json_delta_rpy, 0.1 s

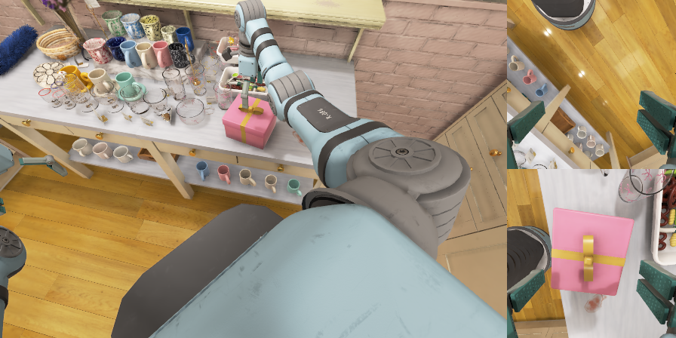R 509 -408 180, 0 0 -100, 55 -84 0, 120. L 552 212 219, 0 0 -100, 0 100 0, 120. Camera 71 -44 657, 38 -33 -86, -65 -76 0

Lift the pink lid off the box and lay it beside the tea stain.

{"right": {"position": {"x": -0.4, "y": 0.3, "z": -4.2}, "grip": 0.67}}
